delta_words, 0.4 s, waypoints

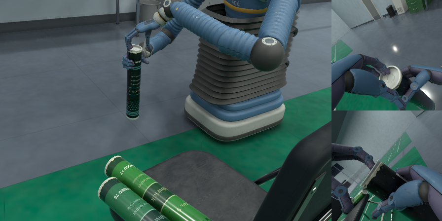R -82 578 1436, 38 -7 -92, -92 4 -38, 55, tips 9 10 146, 21 83 141, 7 77 142, -11 81 138. L -75 514 1452, -12 98 17, 98 9 18, 75, tips 16 -2 143, 21 -90 144, 10 -94 140, -11 -103 137. Camera 1080, 3 50 86, 100 -7 0

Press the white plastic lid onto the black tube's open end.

R right 1 down 1 tipleft 1 close 15t501522501i500479497m500496499r500498500 L up 11 tipaway 0 open 7t500500500i501494499m496494503r501501501
